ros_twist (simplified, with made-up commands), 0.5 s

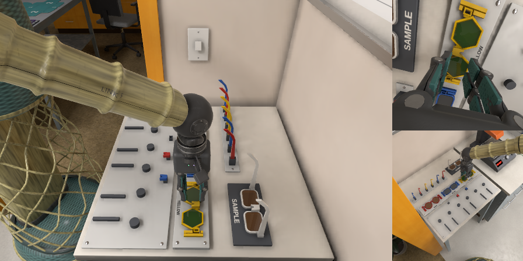R 838 -161 52, 0 0 -100, -95 -32 -1, 33. Base. Camera 990 -554 592, -26 72 -64, 94 34 0

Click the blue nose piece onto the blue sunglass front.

twist: {linear: {x: -0.173, y: 0.081, z: 0.026}, angular: {x: 0.00, y: 0.00, z: 0.00}}
gripper: {position: 0.036}
cmd_vel: {linear: {x: 0.000, y: 0.000}, angular: {z: 0.000}}
